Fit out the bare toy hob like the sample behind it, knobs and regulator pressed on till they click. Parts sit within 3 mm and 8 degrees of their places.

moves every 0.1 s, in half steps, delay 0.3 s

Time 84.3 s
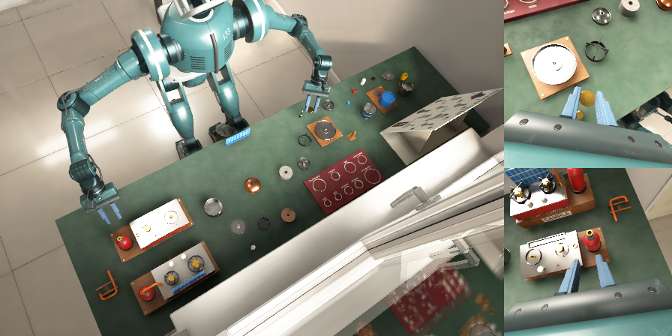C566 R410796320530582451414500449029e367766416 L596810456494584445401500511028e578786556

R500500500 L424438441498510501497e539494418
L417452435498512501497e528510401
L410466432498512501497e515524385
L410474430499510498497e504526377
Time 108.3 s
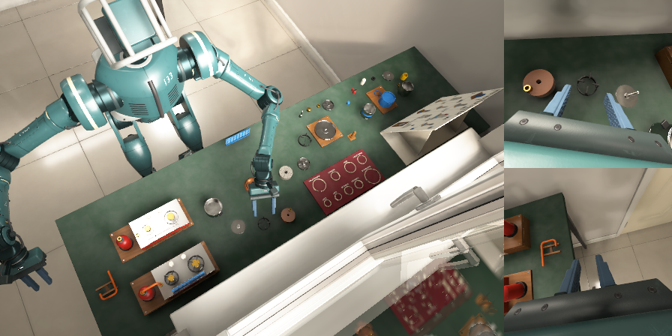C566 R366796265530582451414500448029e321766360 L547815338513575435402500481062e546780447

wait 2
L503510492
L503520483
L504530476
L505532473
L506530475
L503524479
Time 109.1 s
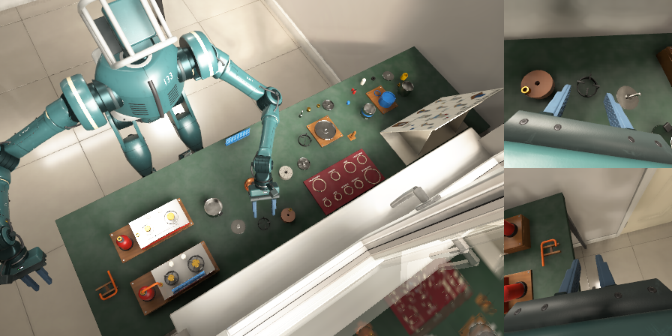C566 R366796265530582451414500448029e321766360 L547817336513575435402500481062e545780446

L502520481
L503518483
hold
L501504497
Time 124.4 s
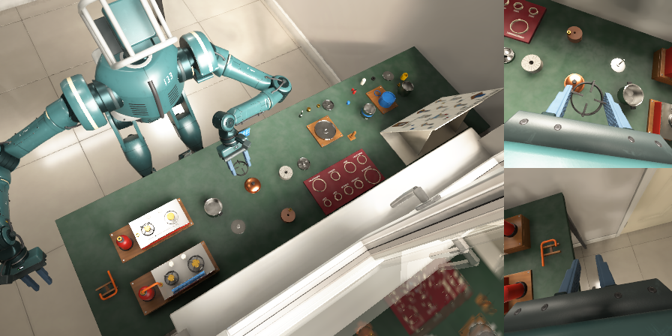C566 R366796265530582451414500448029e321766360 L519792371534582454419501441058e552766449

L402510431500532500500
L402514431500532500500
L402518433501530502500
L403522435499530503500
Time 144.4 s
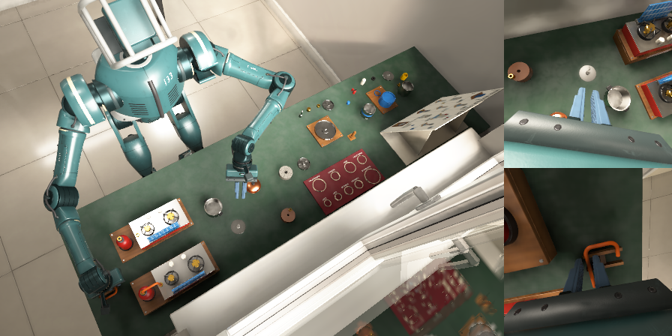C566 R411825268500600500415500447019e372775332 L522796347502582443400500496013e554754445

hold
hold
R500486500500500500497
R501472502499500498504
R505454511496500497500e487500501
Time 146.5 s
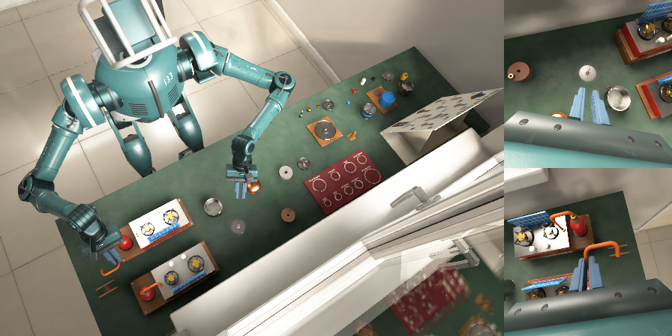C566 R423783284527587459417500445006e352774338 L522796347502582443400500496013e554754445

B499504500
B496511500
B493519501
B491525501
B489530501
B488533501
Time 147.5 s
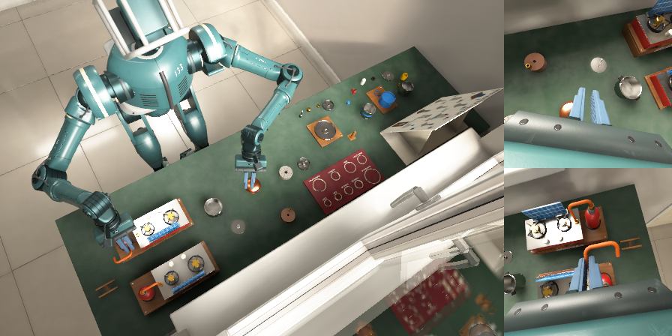C566 R432784295527587459417500444006e361774349 L531796359503582443400500496013e562754456

B493518501
B496510500
hold
hold
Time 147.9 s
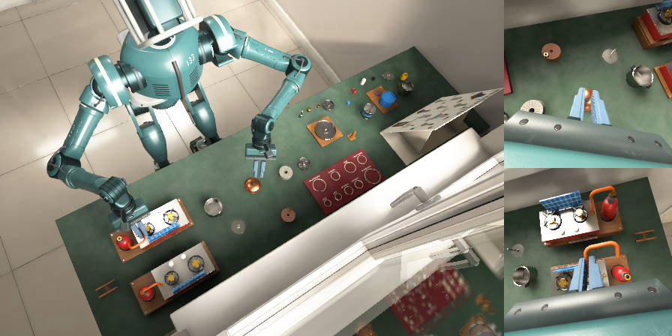C566 R441783306527587459417500444006e369774360 L539796370503582443400500495013e570754468

hold
hold
hold
Re507508501
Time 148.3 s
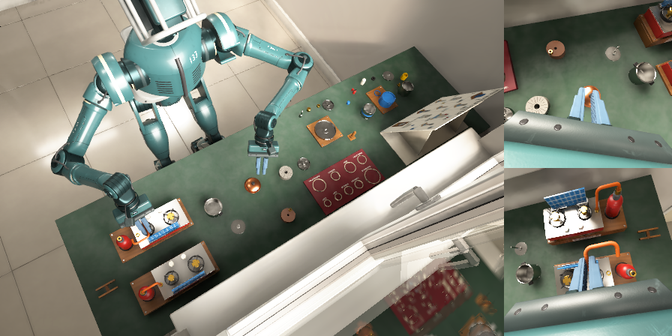C566 R442783308528587459417500444006e371774362 L541796372503582443400500495013e572754470

Re521526503
Re541548507
Re551552509
R500500500e555550509
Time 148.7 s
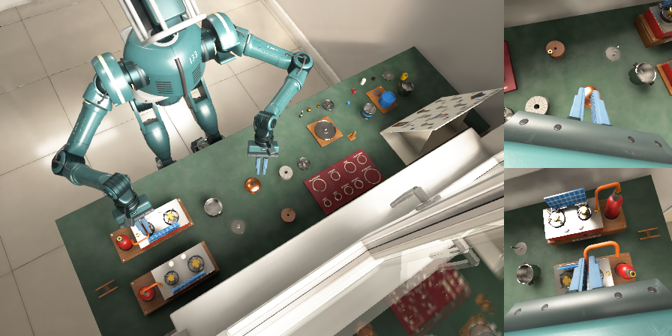C566 R442783308528587459417500444006e371775362 L541796372503582443400500495013e572754470

Re558544510
Re561542513
Re552530511
hold
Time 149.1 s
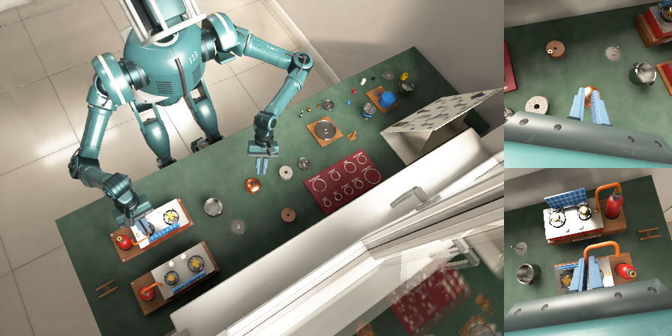C566 R442783308528587459417500444006e381784363 L541796372503582443400500495013e572754470

hold
hold
R492504511e480502505
R486510522497500499500e457504511
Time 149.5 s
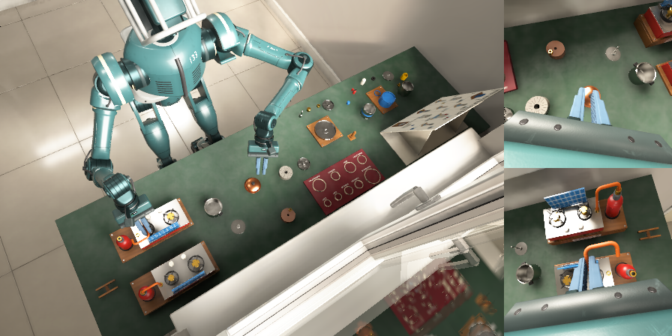C566 R442783308528587459417500444006e390791366 L541796372503582443400500495013e572754470

R484514527490500493500e439510524
R487514524483500488500e427514537
R488512521476500482500e422518550
R490510520472500478500e430528562
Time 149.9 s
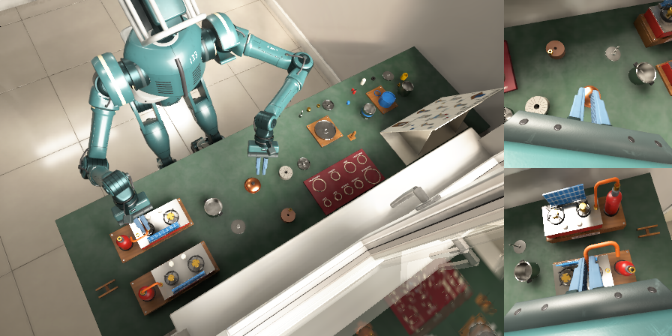C566 R441785311528586457417499444006e386791367 L541796372503582443400500495013e572754470

R490510520470500479500e446540574
R489510519468500480500
R491510518468500480500
R489512519470500479500
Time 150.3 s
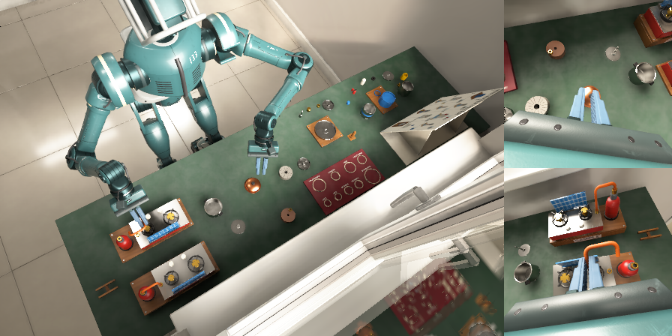C566 R438787316538573443417500444006e371795376 L541796372503582443400500495013e572754470

R489512519470500479500
R488512517467500478500
R488512517467500478500
R488512517468500480500
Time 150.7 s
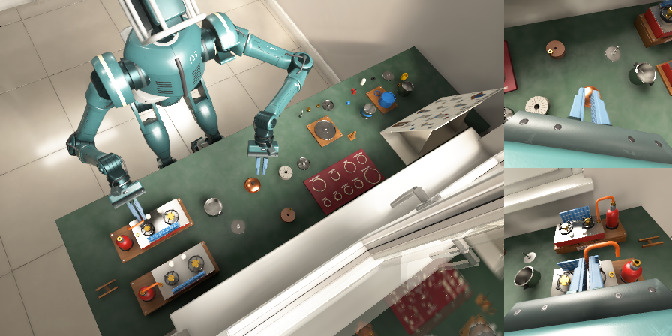C566 R436789320548552429417500444006e364804395 L541796372503582443400500495013e572754470

R491512518470500479500e512520601
R492514515470502479500e523518595
R493514512471502480500e521512578
R493514510474500483500e510504555
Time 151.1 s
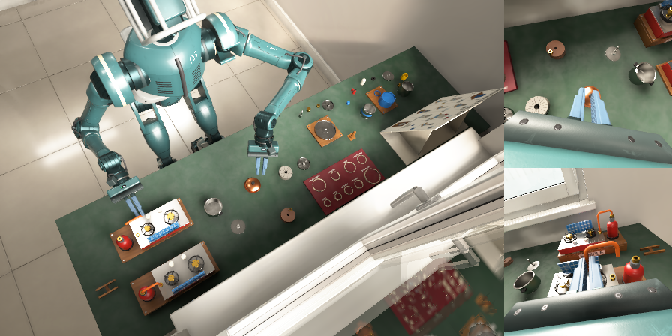C566 R433792323554527420417499444006e362810417 L541796372503582443400500495013e572754470

R494510507483500488500e502500532
R497506504489500492500e499496516
R499502503494500496500
R500502500
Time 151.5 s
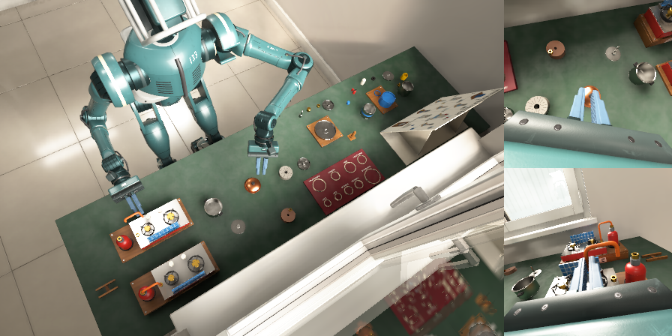C566 R432795326556505417417500444006e365813433 L541796372503582443400500495013e572754470

hold
hold
hold
hold
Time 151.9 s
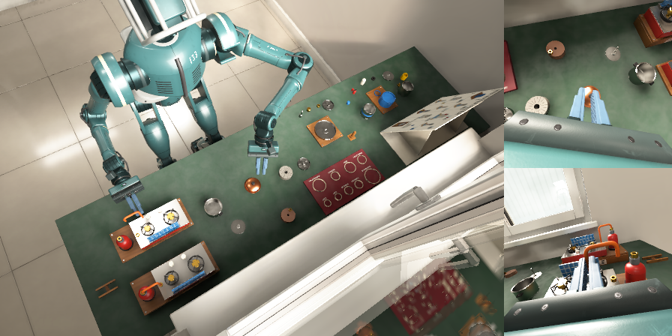C566 R432796326556500417417500444006e365812436 L541796372503582443400500495013e572754470

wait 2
R496500486
R493502470500502500500e513510481
R488504455500504500500
R485506445500504500500
R485506445501504502500
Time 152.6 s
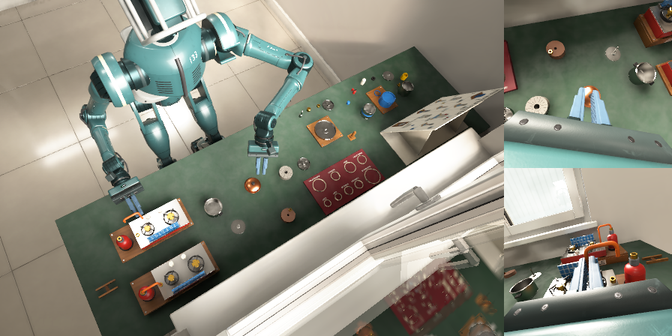C566 R431796323556500417417500444006e366813433 L541796372503582443400500495013e572754470

R488510455501504502500
R492516473
R497522488
R499516498
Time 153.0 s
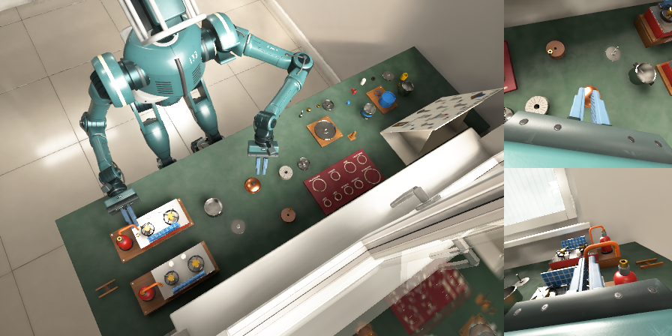C566 R428797314554501416416499446006e366813427 L541796372503582443400500495013e572754470

hold
hold
hold
hold
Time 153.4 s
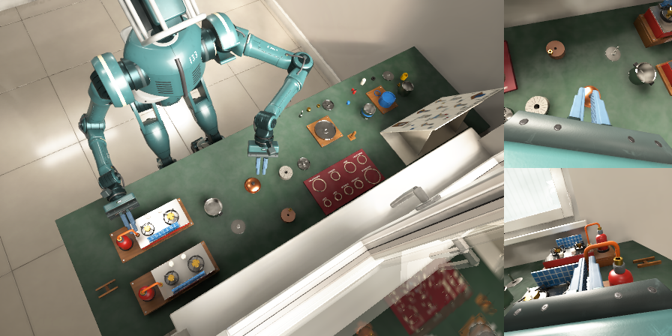C566 R428800311553501415415499447006e366813424 L541796372503582443400500495013e572754470

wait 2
R500502500
R500504500
R500504500
R500504500
R500508500
R500512500
R500512500
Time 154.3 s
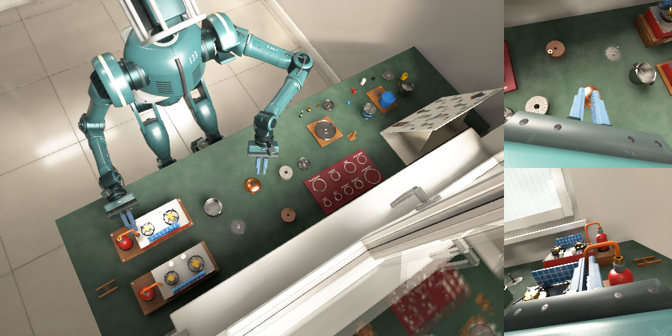C566 R428801311553501415415499447006e366813424 L541796372503582443400500495013e572754470

R500510500
R500506500
hold
hold
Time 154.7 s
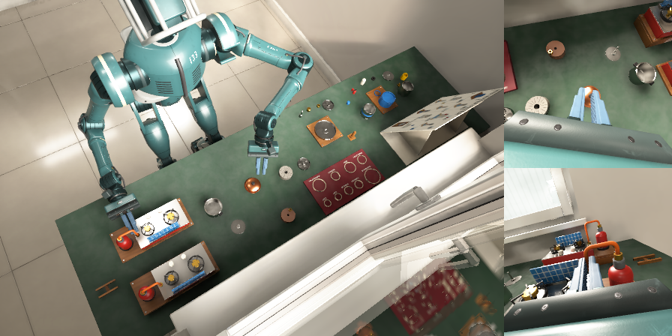C566 R428803311553501415415499447006e365813424 L541796372503582443400500495013e572754470

R500500500500500500510
R500500500500500500509
hold
hold
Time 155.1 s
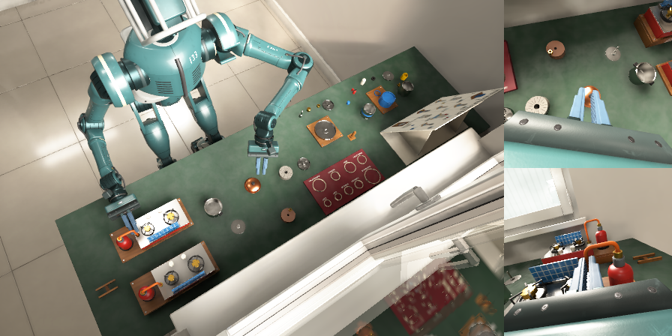C566 R428804311553501415415499447006e365813424 L541796372503582443400500495013e572754470

R496500506
R488500517
R480498529502500499530
R478494537503500501500
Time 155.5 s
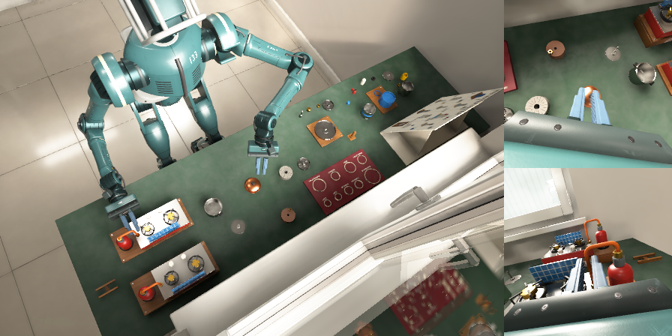C566 R428804312553501415415499447015e365813424 L541796372503582443400500495013e572754470

R479484536509500505500
R482474528516500510500
R486464522523500516500e511506506
R486458522528500518500e503504483
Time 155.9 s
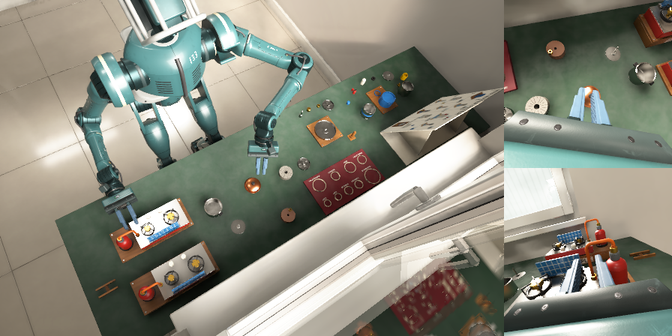C566 R423802319553504415415500447036e361810432 L541796372503582443400500495013e572754470

R486456522528500518500
R488462521526500517500
R490470516519500513500
R493480512515500508500
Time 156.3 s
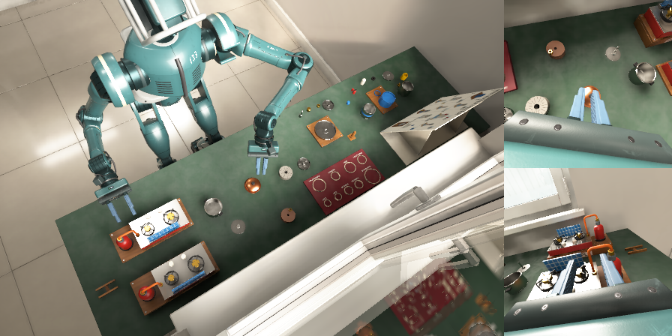C566 R421795323551523417415500447045e362811432 L541796372503582443400500495013e572754470

R494488507509500505500
hold
hold
hold
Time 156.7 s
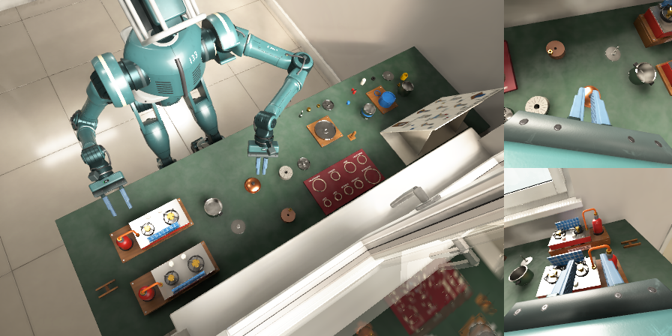C566 R419789326549537421415499447045e359809424 L541796372503582443400500495013e572754470

hold
hold
hold
hold
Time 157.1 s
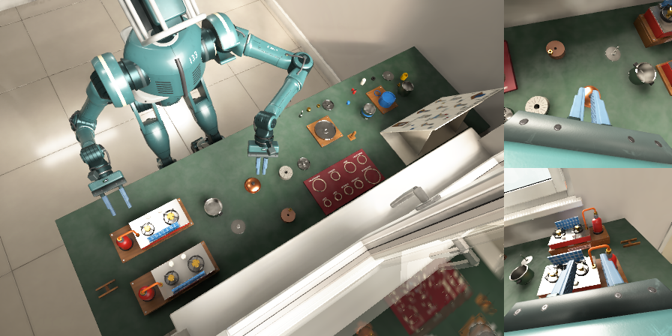C566 R418789326549538421415499447045e359809423 L541796372503582443400500495013e572754470

hold
hold
hold
hold
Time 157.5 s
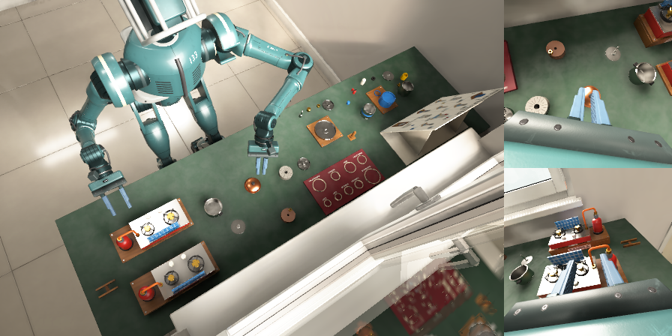C566 R418789326549538421415499447045e359809423 L541796372503582443400500495013e572754470

done
